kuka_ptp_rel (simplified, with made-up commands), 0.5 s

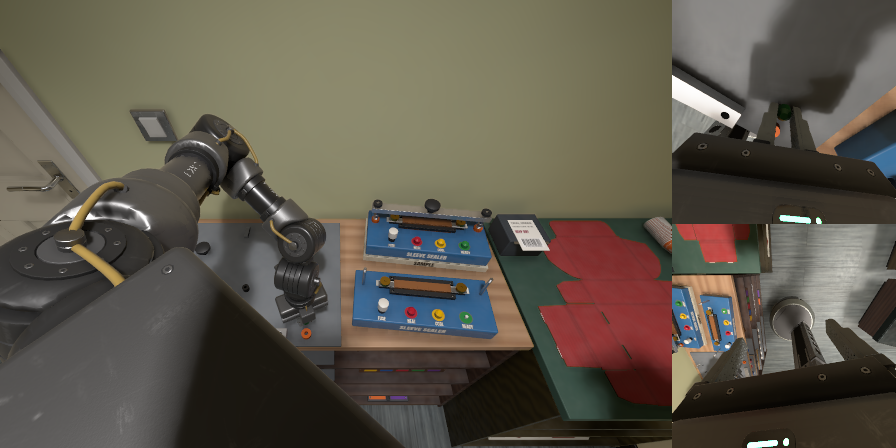R joints 154 42 -119 129 -75 45 -152, 370 -290 1365, 0 0 -100, -61 -79 0, 110. L joints 69 47 -122 123 -54 -36 41, 301 309 873, 0 0 -100, 90 -44 0, 19. Torso joints 901. Head 40 49. Camera 110 50 1594, 51 42 -75, 64 -77 0

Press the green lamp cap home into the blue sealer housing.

R: PTP_REL {A1 -0.09, A2 0.08, A3 -0.20, A4 -0.24, A5 -0.13, A6 -0.10, A7 -0.42}
L: PTP_REL {A1 9.43, A2 -8.50, A3 2.54, A4 4.30, A5 -10.64, A6 7.80, A7 6.79}
L: GRIP(13.0)
